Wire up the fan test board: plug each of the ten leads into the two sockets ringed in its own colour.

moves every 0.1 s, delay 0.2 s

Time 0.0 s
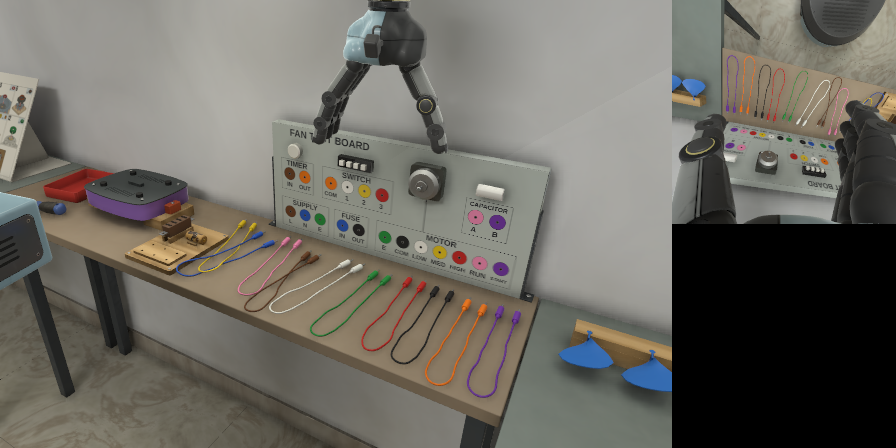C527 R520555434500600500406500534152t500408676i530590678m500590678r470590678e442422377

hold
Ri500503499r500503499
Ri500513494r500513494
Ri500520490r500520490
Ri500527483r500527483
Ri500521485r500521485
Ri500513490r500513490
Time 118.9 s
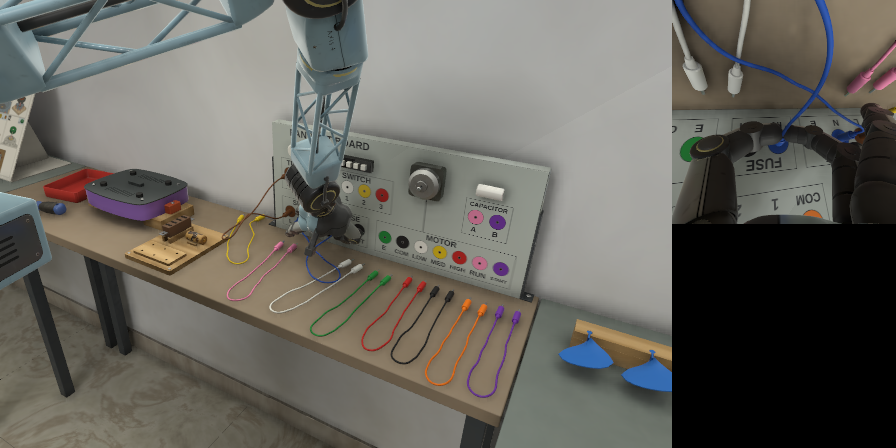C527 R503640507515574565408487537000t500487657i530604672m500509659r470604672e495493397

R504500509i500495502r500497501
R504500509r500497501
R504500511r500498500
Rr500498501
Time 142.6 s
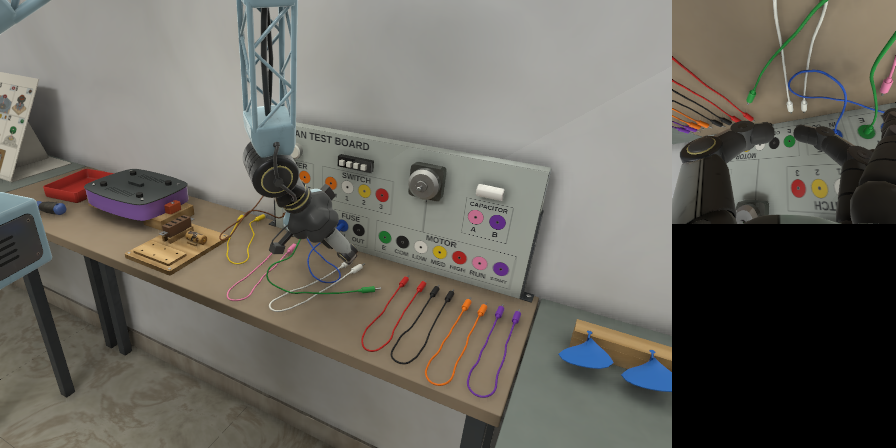C527 R508631470546580539443492582023t500476658i530624657m500522661r470625657e476466408

R521507492506512497500
R513503495503507498500
R504501498501503499500
hold
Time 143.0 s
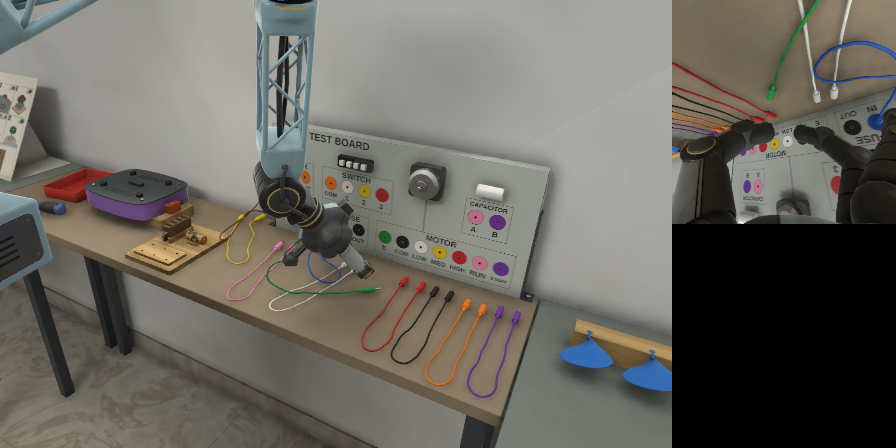C527 R517633466555575537458486590023t500476658i530624657m500522661r470625657e481471406

hold
R501512500
R501524500499501499500e509523507
R501531500499502499500
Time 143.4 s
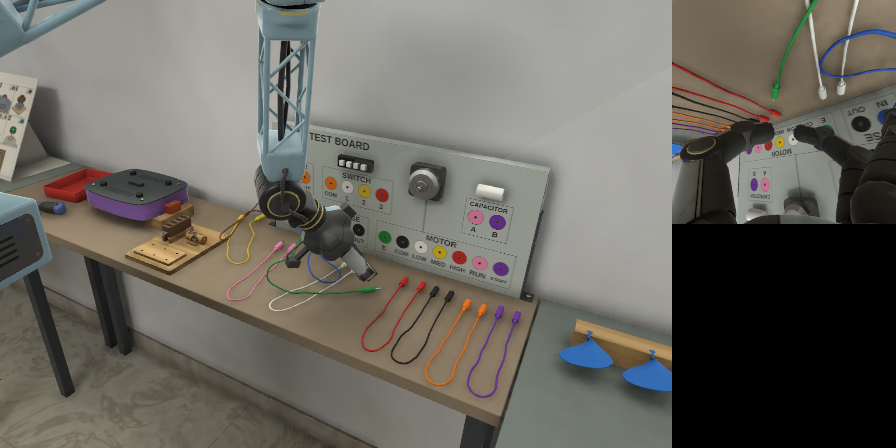C527 R518634466557574536460486591023t500476658i530624657m500522661r470625657e481472406

R500529499
R500524499500501500500
R500519500
R500515501
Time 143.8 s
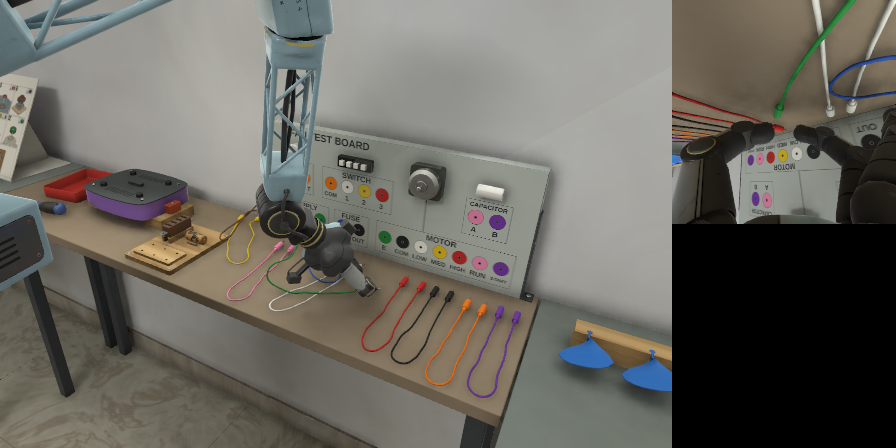C527 R519644466558574534462487592023t500476658i530624657m500522661r470625657e485482409

R499512500
R499508499e505508498
Rt500502501m500496499
Rt500502502m500494500
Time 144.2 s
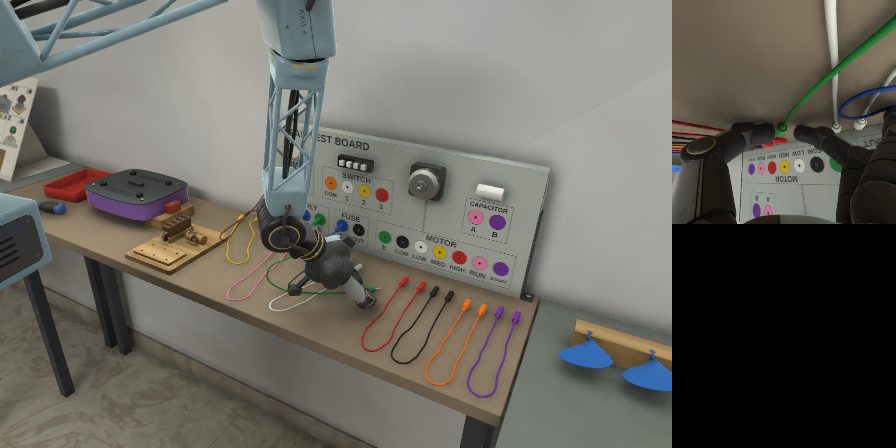C527 R519650465558574534463487592022t500477657i530625656m500522661r470625657e486487411

Rt500502502i500499501
Rt500502502m500495500
Rm500495500
Rt500502502m500495500
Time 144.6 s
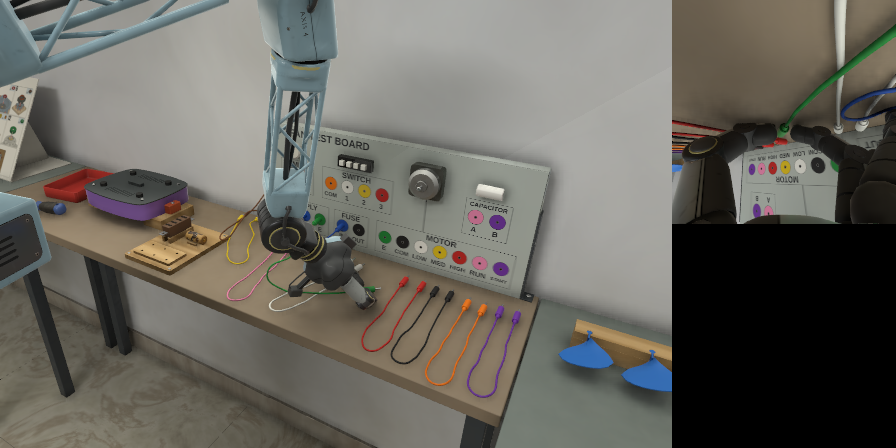C527 R519650465558574534462488592014t500480656i530626655m500517660r470625657e487488411

Rt500502502m500495500
Rt500499502m500499500
R498506502t500501500i500496503m500494497r500498501
Rt500502500i500496504r500497502
